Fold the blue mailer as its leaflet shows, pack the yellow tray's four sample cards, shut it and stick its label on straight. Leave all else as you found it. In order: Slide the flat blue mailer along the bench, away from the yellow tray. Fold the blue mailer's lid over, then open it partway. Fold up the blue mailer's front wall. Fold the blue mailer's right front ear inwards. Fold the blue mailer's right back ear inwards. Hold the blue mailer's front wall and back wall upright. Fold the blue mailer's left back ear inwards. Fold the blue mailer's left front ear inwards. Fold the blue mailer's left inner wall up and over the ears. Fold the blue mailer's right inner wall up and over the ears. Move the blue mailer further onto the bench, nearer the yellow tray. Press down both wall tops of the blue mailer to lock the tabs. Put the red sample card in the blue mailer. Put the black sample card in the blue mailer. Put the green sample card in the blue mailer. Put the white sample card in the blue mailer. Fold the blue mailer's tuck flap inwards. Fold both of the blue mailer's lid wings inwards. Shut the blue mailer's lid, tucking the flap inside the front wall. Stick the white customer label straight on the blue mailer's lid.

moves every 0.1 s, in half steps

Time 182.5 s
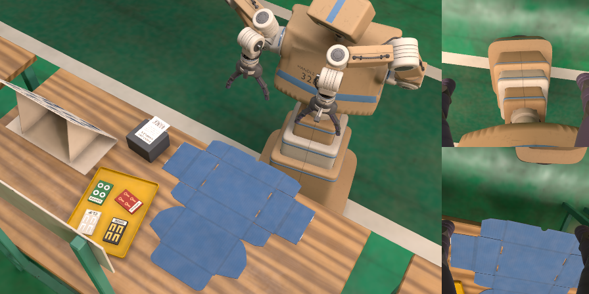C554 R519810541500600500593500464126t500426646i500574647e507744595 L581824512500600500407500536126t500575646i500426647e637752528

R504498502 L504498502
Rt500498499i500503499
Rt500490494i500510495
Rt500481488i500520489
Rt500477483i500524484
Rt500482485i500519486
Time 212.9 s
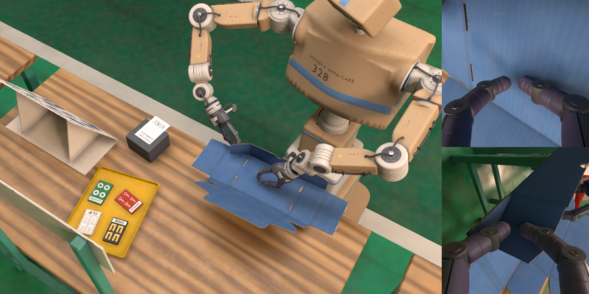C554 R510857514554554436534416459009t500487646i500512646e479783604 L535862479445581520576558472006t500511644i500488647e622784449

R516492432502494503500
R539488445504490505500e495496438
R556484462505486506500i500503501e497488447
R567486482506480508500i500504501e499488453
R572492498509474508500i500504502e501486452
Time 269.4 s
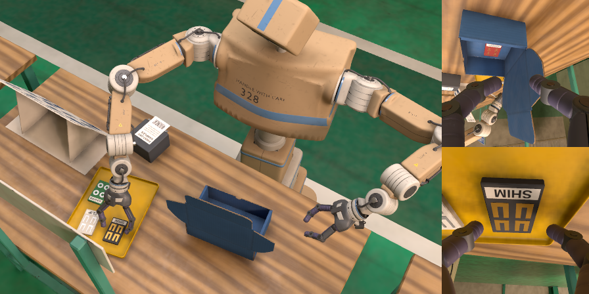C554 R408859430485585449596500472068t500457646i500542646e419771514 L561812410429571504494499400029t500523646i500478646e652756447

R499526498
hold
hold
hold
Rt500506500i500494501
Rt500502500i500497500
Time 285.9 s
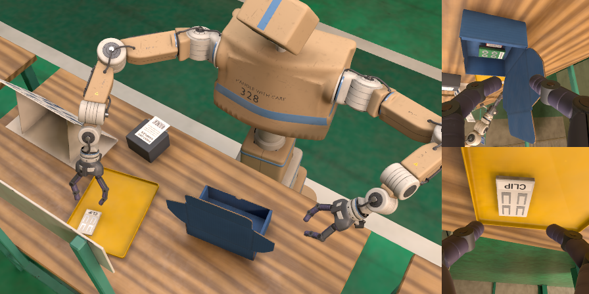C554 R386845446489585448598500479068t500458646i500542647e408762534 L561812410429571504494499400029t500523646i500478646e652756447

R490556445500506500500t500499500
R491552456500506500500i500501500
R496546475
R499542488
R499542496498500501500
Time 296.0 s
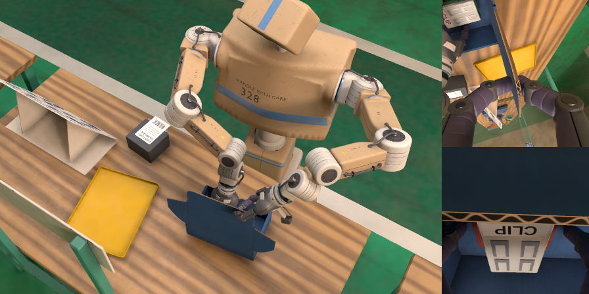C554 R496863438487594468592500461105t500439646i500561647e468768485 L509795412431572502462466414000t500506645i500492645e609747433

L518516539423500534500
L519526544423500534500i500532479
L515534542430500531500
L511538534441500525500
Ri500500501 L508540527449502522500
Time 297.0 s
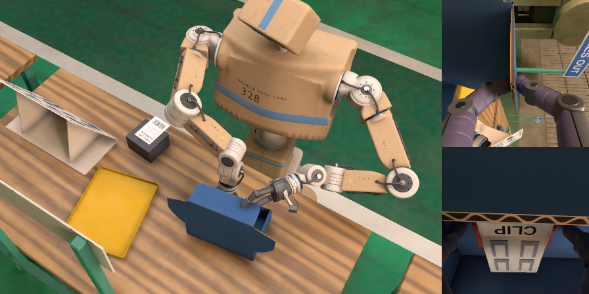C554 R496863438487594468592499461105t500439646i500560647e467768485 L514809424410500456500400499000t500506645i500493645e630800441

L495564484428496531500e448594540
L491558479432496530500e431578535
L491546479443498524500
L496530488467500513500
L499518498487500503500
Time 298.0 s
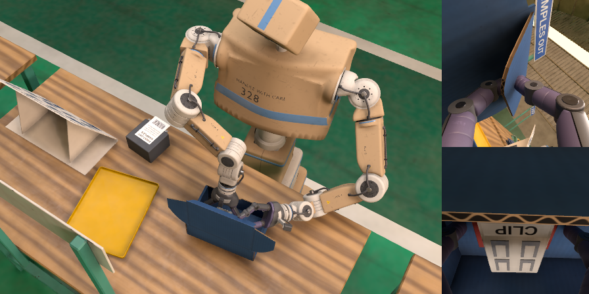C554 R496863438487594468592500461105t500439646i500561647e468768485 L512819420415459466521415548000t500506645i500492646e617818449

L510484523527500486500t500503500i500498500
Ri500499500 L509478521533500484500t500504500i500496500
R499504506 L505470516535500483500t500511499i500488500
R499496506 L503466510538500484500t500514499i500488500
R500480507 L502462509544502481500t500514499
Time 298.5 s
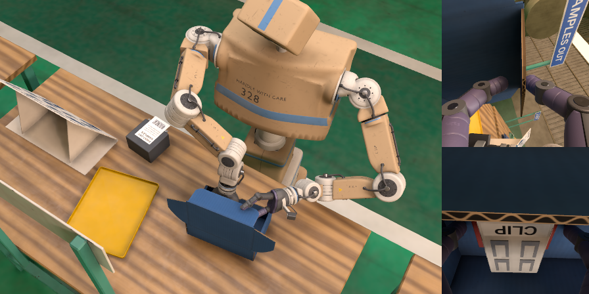C554 R496863438487594469592500461105t500439646i500561646e468768485 L514814423412483456509402520021t500520645i500482646e627809445

R499460508 L499458508551502478500t500509500i500495501e522422463
R500446510 L497460510550502477500t500501501e515404458
R500444510t500499500 L498460507550502477500t500497501e511382459
R502454509 L501468502541500481500t500496501e508388468
R499474506 L504484499521498489500
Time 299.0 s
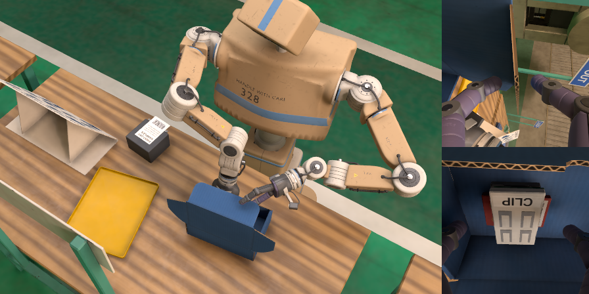C554 R497851440487594468592500461105t500439646i500560647e466760486 L514805424411519458490403476030t500524646i500478647e632784436

Lt500499500
hold
hold
hold
hold
R498498507
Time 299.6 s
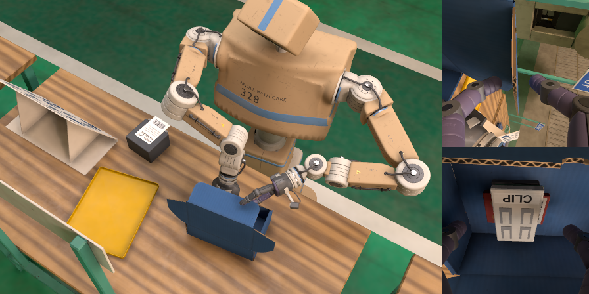C554 R497850440486594469592500461105t500439646i500560647e466759486 L515805424412522458488404473029t500523646i500477647e632782435

R496498508 L495498504
hold
hold
hold
R489470521496496501500t500506500i500494500 L535492503
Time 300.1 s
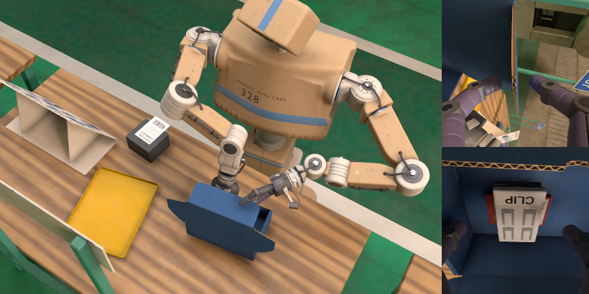C554 R496850440486594469592500461105t500439646i500560647e465759486 L514805424412522458488404473029t500523646i500477647e631782435

R475444540492492503500t500512500i500488500e458454517 L568490500
R466440541488488504500t500511500i500488500e453444524 L569490498506500501500
R454452538486484505500t500507500i500488500e448454527 L554494491518500501500
R438468538482476506500t500504500i500488500e427468536 L537498486547502502500
R429476539476468506500t500504500i500488500e404484549 L529498482576504500500
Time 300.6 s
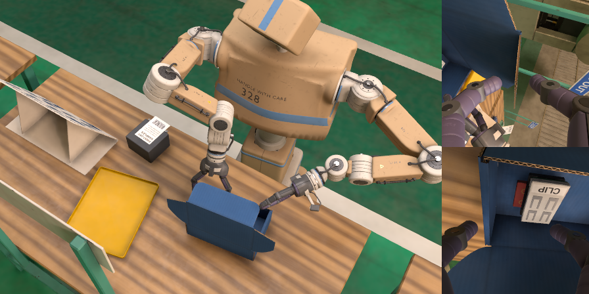C554 R485837450488589455597500474076t500452646i500544647e450747493 L530804422411528463490410457029t500523646i500477647e648774443

R425480540472460504500t500506500i500488500e377504570 L525500483596502500500
R426482539471454502500t500508500i500488500 L523500484606502499500
R433480534470454500500t500508500i500488500 L519502485608502500500
R443480524469454496500t500511500i500489500 L516504488603504499500
R447476510468454492500t500512500i500495500 L516504488594504501500
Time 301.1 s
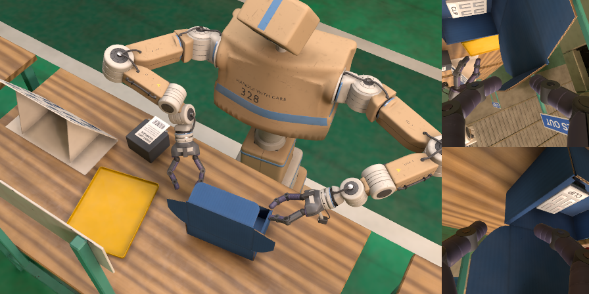C554 R468832458511573433599498515047t500463646i500526647e413759525 L536805418411545502488482402029t500523646i500477647e649767443

R449472496467454487500t500512500i500496500 L516504488581502501500
R449468483464450482500t500502499i500496499 L519508485570502502500
R447464470460442478500t500508498i500485496 L527512479551502504500
R442464461458438475500t500502500i500499500 L532518466522502506500
R442468454460440475500t500510498i500490497 L534528439476502518500
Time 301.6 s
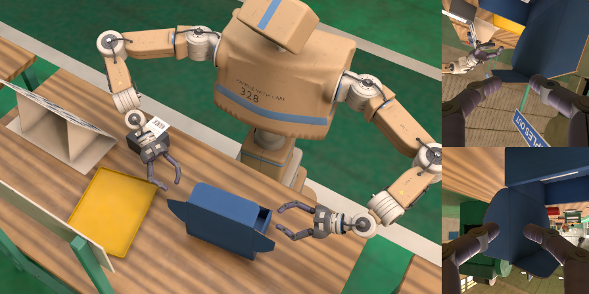C554 R455824452556544430579496561023t500476645i500516645e405772553 L542808412410534526486534407029t500523646i500477647e644772440

R453474448466450478500t500501501i500507502 L525540425448502527500
R480486445479470486500 L506556442453500524500
R501496452491488495500 L491560469468498514500
R508498474 L491534489485498507500
R505498496499500498500
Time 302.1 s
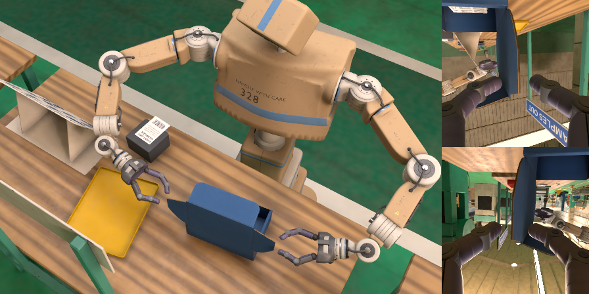C554 R449821440576526441561500579028t500477646i500522647e408778537 L543821398405526517482500402029t500523646i500477647e639780438

hold
hold
L500498503
hold
R504496499
hold
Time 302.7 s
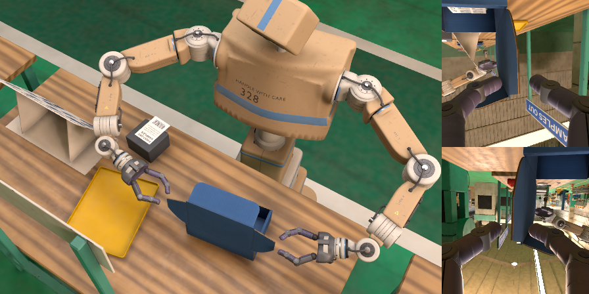C554 R450821439576525441561500579029t500477646i500522647e408778537 L543821399405526517483500401029t500523646i500477647e639780438

hold
hold
R520504487500502500500t500505500i500495500 L478504507t500495500i500506500
R539510475 L456510511
R540512474t500505500i500495500 L453510511t500495500i500506500
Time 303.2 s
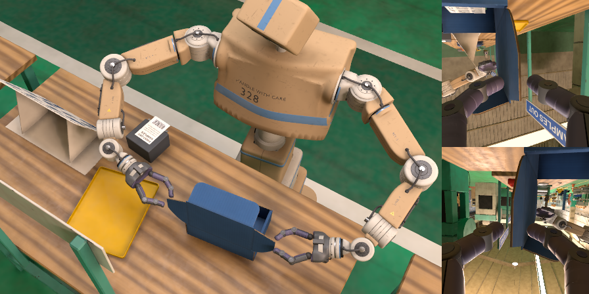C554 R454822436576525440562500579022t500481646i500519647e409779534 L538822400405526517483500402022t500520646i500481647e637782437

R531508478t500505500i500495500 L462506509t500495500i500506500
R517502489t500505500i500495500 L480502507t500495500i500506500
Rt500505500i500495500 Lt500495500i500506500
R502496503t500505500i500495500 Lt500495500i500506500
Rt500505500i500495500e502496493 Lt500495500i500506500
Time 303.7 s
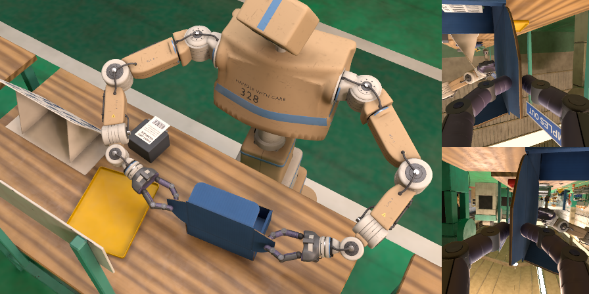C554 R458823433576525440562500579008t500488646i500513647e410781531 L533823401405526517483500402006t500512646i500489647e634783436

R501498502500502500500t500505500i500495500 L501498502500498500500t500495500i500506500
R502498503500508500500t500505500i500495500 L501498504500492500500t500494500e506496501
R507498512500528500500t500501500i500497500 L503498513500470500500t500495498i500508496
R516498521500550500500t500509495i500486493 L504500528500446500500t500486492i500522487
R524498527498562501500t500519489i500473484 L505498539500434500500t500477486i500534477
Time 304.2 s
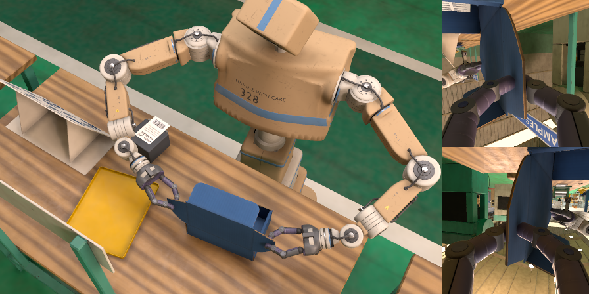C554 R459824434562526426576500565000t500491647i500508647e408781539 L533824402404526496504500400000t500509646i500494646e643783441

R530498530498566501500t500527483i500465475e496520534 L501498544498430501500t500474483i500535475
R541496527500566500500i500467477e507534500 L492498549498434501500t500474484i500535476
R551496524499562498500i500467477e523564467 L485496552500438503500
R557496514497552500500i500467478 L473496551500448503500t500475485i500534477
R556496504497542500500t500524485 L464496545500458503500
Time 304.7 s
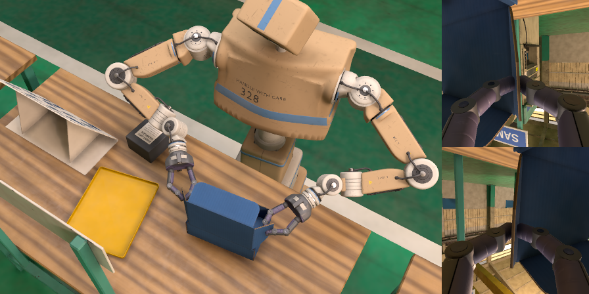C554 R469823440513525404599501513000t500493645i500506645e412794537 L531823413421525444558499419000t500507645i500494646e643796445

R556496494499536498500e616650434 L459494539498464501500
R557500486499534498500e664666441 L451498535500466500500
R553510490499530498500t500522488i500465476e683646472 L454510533500472500500t500478487i500536475
R536530518496516501500i500463474e624600530 L483530541497484502500i500537473e429590585
R526544543491502505500e546558576 L511544550492498506500e517558581
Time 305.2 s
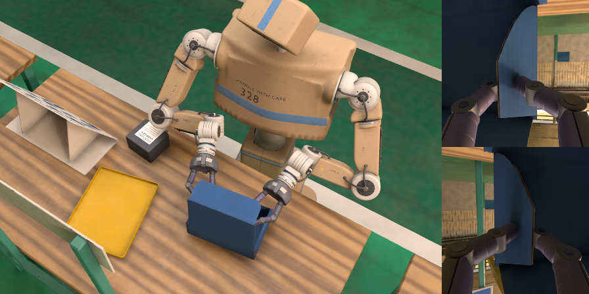C554 R480825440488524404599499487000t500495643i500509648e446829530 L524825421438524425577501437000t500506644i500492648e614827459

R520554545485496504500e504534588 L518554547489506509500e558534566
R514560537482494503500e489516577 L515562536485508509500e561514546
R509564528484492502500 L514566527486508511500
R507560522486492501500t500519489i500461471 L511560521489508509500
R505536514491494502500 L505536514
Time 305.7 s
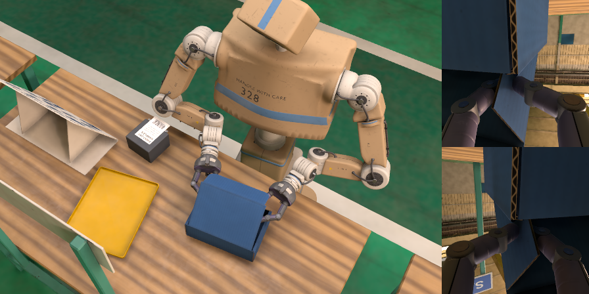C554 R482840450491510401600499491000t500497643i500509648e445834548 L529840430434509425575500434000t500504643i500492648e627832471

L500514507498504501500
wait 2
Lt500486493i500529482
Rt500518490 Lt500496498i500509496
Lt500501500i500499500
Lt500503500i500497500
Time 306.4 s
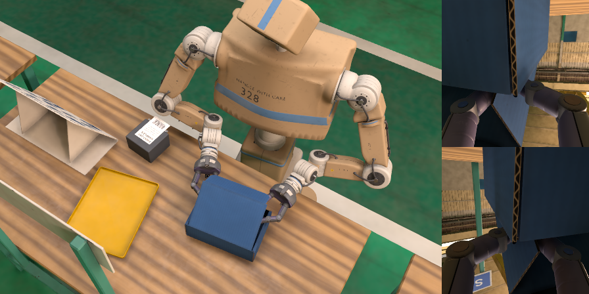C554 R482842450492509401600500492000t500496643i500509648e444834549 L529842430433508426574501433000t500505643i500491648e628831471

Lt500505500i500494499
Rt500518491i500461470 L500498503t500521502i500481498
R506500501 Lt500532502i500472498
Lt500537500i500477499
Lt500531497
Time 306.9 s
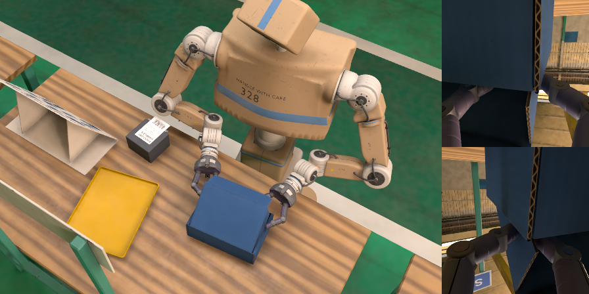C554 R483842450492508401600500492000t500496644i500509647e444834549 L529842431433509427574500432055t500538646i500466647e628831471

Lt500506500
Lt500492501
Rt500517491i500460469 Lt500487502
L503496508500504497500
L518492527505518494500
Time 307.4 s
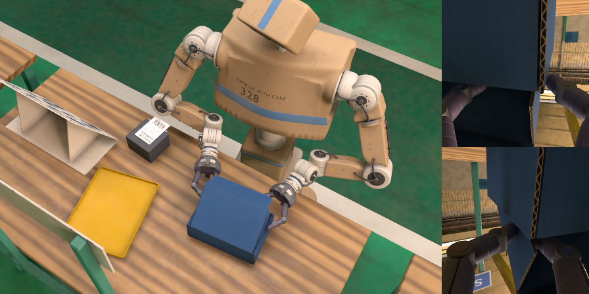C554 R483842450492509401600500492000t500496644i500509647e444834549 L529842431432509427573500432061t500540646i500462646e629831471

L533488540509534488500
L552478531511550484500
L567468514513562480500
L575456495513562480500
L571440483515558481500
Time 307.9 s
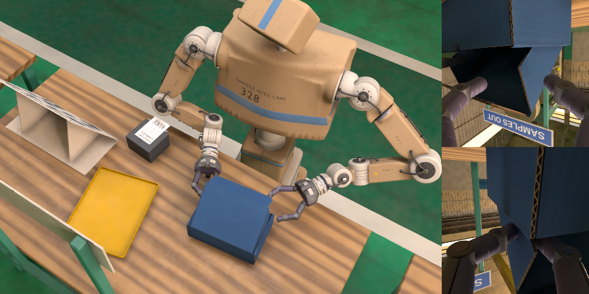C554 R483842450492508401600500492000t500496644i500508647e444834549 L542835437410526465536499407061t500539646i500461646e657797458

L534416482528556481500
L496402485540550479500
L471414495538536471500
L449434512530522464500
L422454533518510461500e395464409
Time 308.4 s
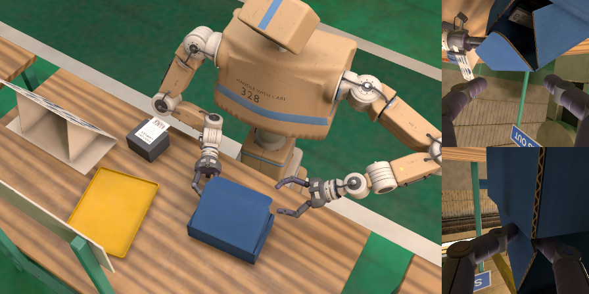C554 R483842450492509401600500492000t500496644i500508647e444834549 L541816436413549510503524403061t500539646i500461646e654777448

Rt500516492i500460468 L406472545506504462500
L409488542487510470500
L420500534467520480500
L432516527445538484500
L442526520433552486500
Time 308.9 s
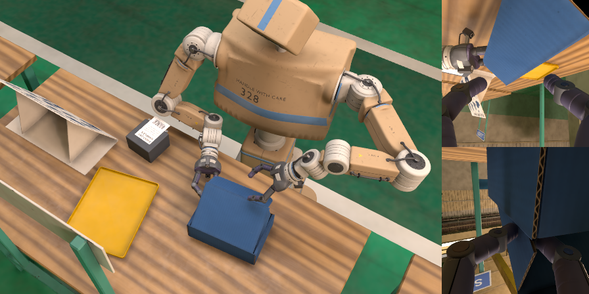C554 R483842450492509401600500492000t500496644i500508647e444834549 L519815445430571509491504400061t500539646i500461646e622767431

L454534513439550486500
L469536506455538491500
L484534502475522497500
L494528499
L502516499
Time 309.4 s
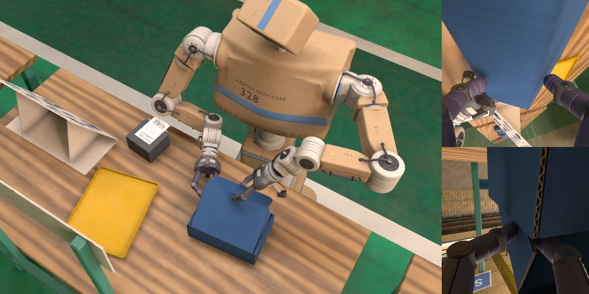C554 R483842450492509401600500492000t500496644i500508647e444834549 L511825446437578503462472412061t500539646i500461646e607767429

Le502496499
L502498503500500500500
Rt500515493i500460467
Rt500511495i500469479 L501498502
Rt500503499i500490496
Rt500499500i500501500 L501498502
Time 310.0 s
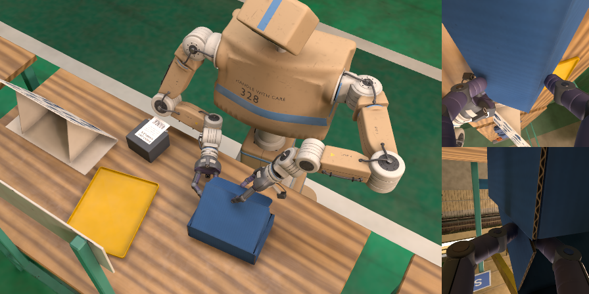C554 R483842450492508401600500492000t500495644i500509647e444834549 L511826446437578503462472412061t500539646i500461646e607767429

Rt500497500i500503500
Rt500495500i500505499
Rt500486501i500511499
Rt500484501i500509499
Rt500489501i500505500
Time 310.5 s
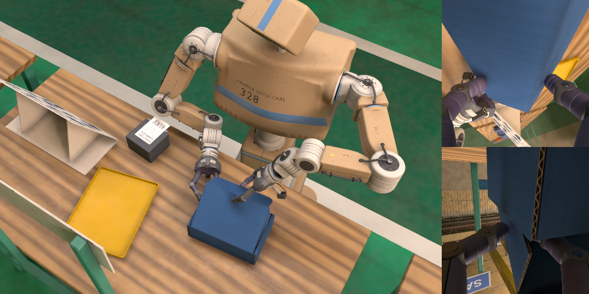C554 R483842450492509401600500492020t500482645i500518647e444834549 L511826446437578503462472412061t500539646i500461646e607767429

Rt500498501i500501500
hold
Rt500502500
R501498504
R503496510503496500500
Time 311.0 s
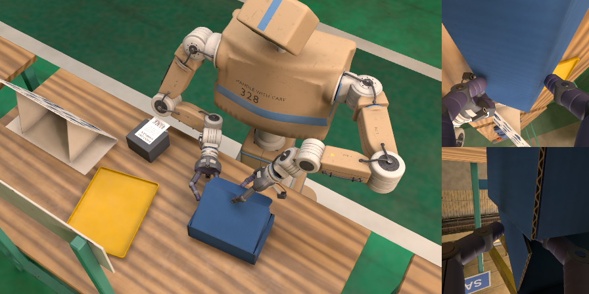C554 R483842450493509401600500493023t500480646i500520647e444834549 L511826446437578503462472412061t500539646i500461646e607767429

R508492530507482500500
R505488546513468500500 Lt500499500
R489480551522452503500
R468472550530444507500
R441470538536450510500
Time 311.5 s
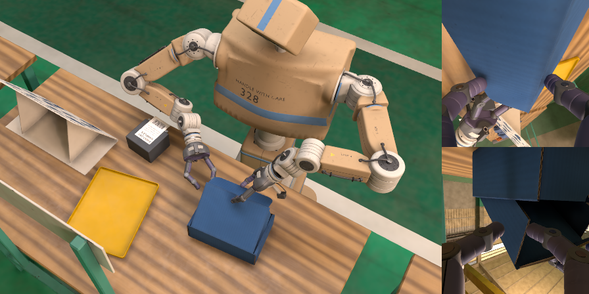C554 R480838462528528408596501529023t500480646i500519647e418812556 L511826446437578503462472412061t500539646i500461646e607767429

R425470520541458514500 Lt500498501
R433470481545466519500
R449472441547472522500 Li500501500
R458474409543478523500e500432376
R459476395537482522500e520438359
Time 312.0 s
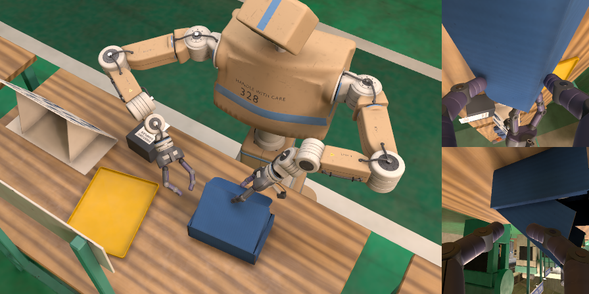C554 R465832449542564435584500554023t500480646i500519647e406780545 L511826446437578503462472412061t500539647i500461646e608766429

R478484396529486518500e536450364 Lt500499499
R498494403522490516500
R520504401518492514500
R537510398515494513500
R552516400513496513500
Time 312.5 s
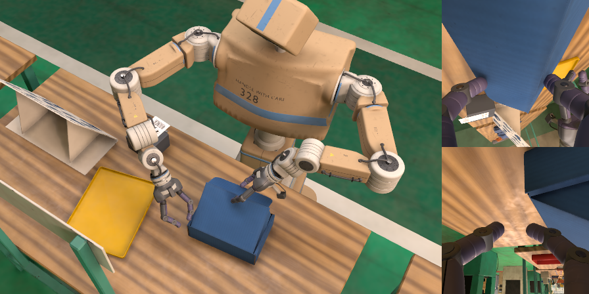C554 R468834422538580453578499562023t500480646i500519647e422771510 L511826446437578503462472412061t500539646i500462646e607766429

R562520407510498513500
R567526423507500510500
R569528442502500506500
R574542461 Li500500501
R567550479
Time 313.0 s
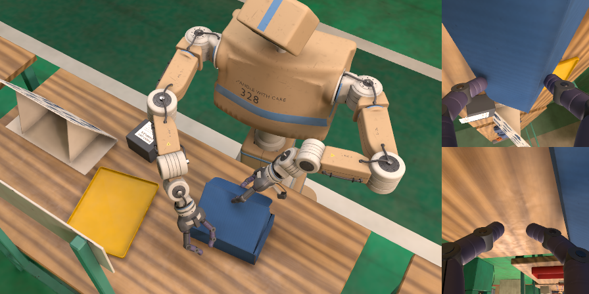C554 R486843405535584458578499563023t500480646i500519647e451771489 L512826446437578503462472412061t500539646i500461647e607766429

R546548497
R525536509 Lt500499500
R507518512 Li500500499
R500504510500500500500
Li500501499
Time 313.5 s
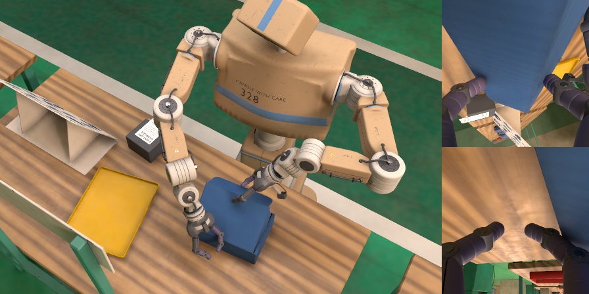C554 R491850405534584458578500563021t500480646i500518646e456777488 L512826446437578503462472412061t500538646i500461646e607766429

Ri500502500
L500500500
Ri500503500 L500510493494504502500
Ri500504501 L499520483490508503500
L494526476494506502500t500500499
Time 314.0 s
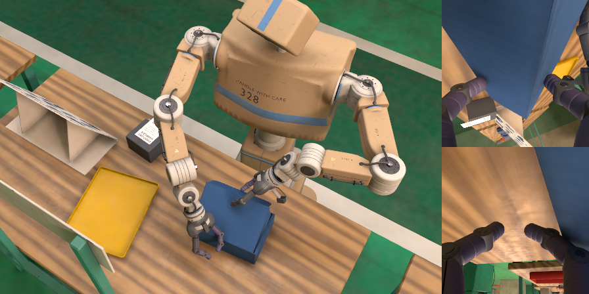C554 R491850405534584458578500562021t500480646i500517646e456777488 L511829443436577502459468414061t500539646i500461646e608768429

L488526474502502499500t500500499i500502501
Ri500504501 L489526479508500497500t500501500
Ri500505501 L492526486508500497500t500500501
R502500506 L498530501492500503500i500502500
L505532514477500510500
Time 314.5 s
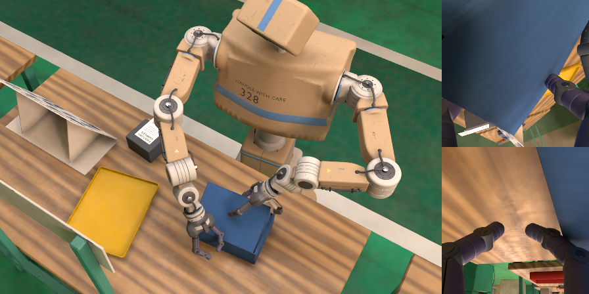C554 R491850405534584458578499563022t500480646i500518646e456777488 L509837439436577502459467415063t500540646i500461647e608774430

L505520514482500509500
Ri500505501 Lt500497500i500505500
Lt500493499i500509499
hold
Lt500493499
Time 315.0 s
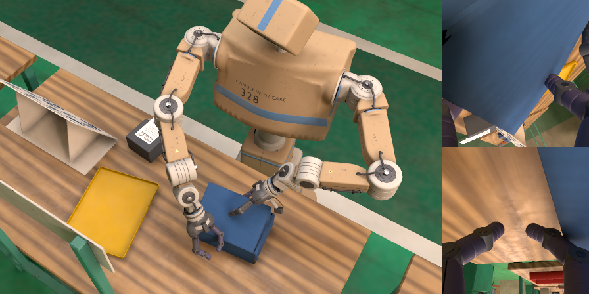C554 R491850405534584458578499563023t500480646i500519647e456777488 L510838440433575498460461417060t500539646i500463647e609777430

hold
hold
L505504509502500499500t500496500i500505499
L507508512506500498500t500499500i500502500
L507506512517500492500t500501500i500498500
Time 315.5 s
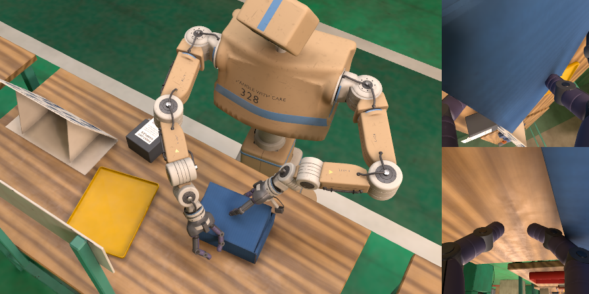C554 R491850405534584458578499563024t500480646i500521647e456777488 L511840441434575500459464416061t500541646i500463647e610777430

L505502509527500486500t500502500i500496500
L502498506532498483500
L501498504534498482500
Ri500502500 L502502506534500482500
L502506506533500484500
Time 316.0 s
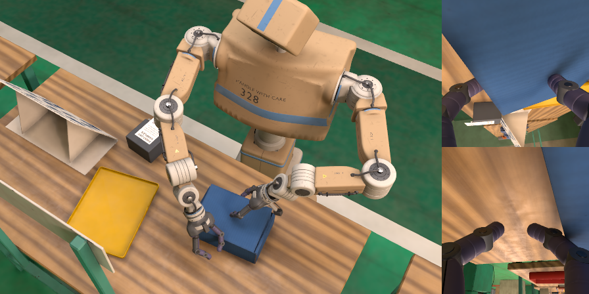C554 R491850405534584458578499563024t500480646i500521647e456777488 L511840443445581522457496410067t500543646i500459647e604775430

L502514506533500484500
Ri500501500 L501518504531500484500
Ri500501501 L501512504520500490500t500498500
Ri500500501
Lt500498500
Ri500499500 L503506508502500496500
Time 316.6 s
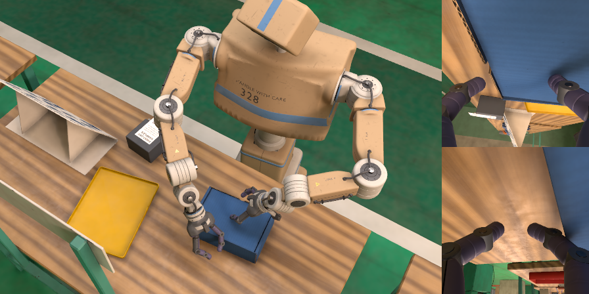C554 R491850405534584458578500563024t500480646i500521647e456777488 L511842443451579536457513411067t500544645i500459647e599776430

R498492504 L503504508t500494500i500505500
R484464502 L506492505t500494501
R470436503i500499499 L511478504i500505500
R465434510 L511466501t500495500i500505500
R461442518 L512466499t500495500i500505500
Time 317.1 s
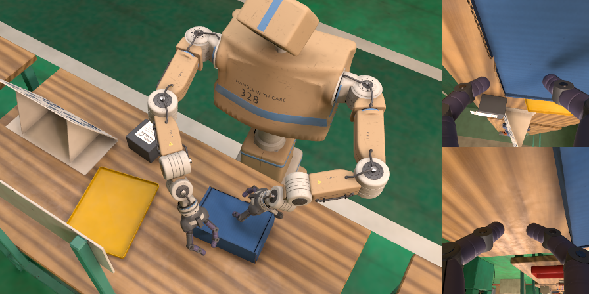C554 R486840405534584458578500563023t500480646i500519647e451771489 L513839443452580536457515411056t500537646i500465647e600773430

R460454526500502497500 L512472496t500495500i500505500
R457460533501504494500 L514478495t500495500i500505500
R458466540501508492500 L515482493t500495500i500505500
R458468547501510489500 L517482489t500495500i500505500
R459470555502514486500 L519482485497500500500t500495500i500505500
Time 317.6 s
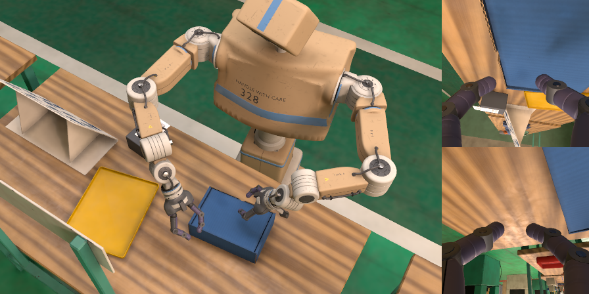C554 R474830414536582456581495558023t500480646i500519646e435767498 L517833440452580536457515411040t500529646i500472647e604770429

R458472563502516483500e428502558 L519484483t500495500i500505500
R458472573501520479500 L521486481497498500500t500495500i500505500
R458472580502524476500 L522486476494498499500t500495500i500505500
R459476587504526472500 L523486474494500499500t500495500i500505500
R458478596504530466500 L525486470494500499500t500495500i500505500
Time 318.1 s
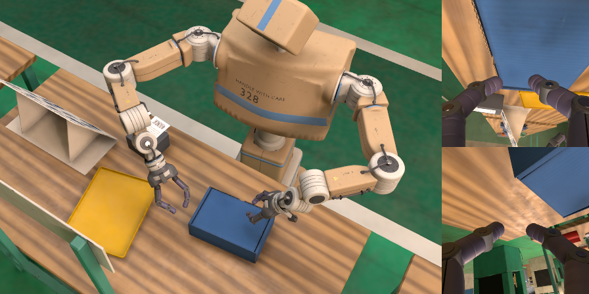C554 R463822433542575448589478540023t500480646i500519646e414771521 L523830433452581533458512410025t500521646i500479647e608767429

R457480601505534464500 L526486468493498500500t500495500i500505500
R456482610504538462500 L528486464493498500500t500495500i500505500
R460484612503538458500 L528490464493498500500t500495500i500505500
R463486612503538458500 L528490464492498499500t500495500i500505500
R462486615504542456500 L528490461492498499500t500495500i500505500
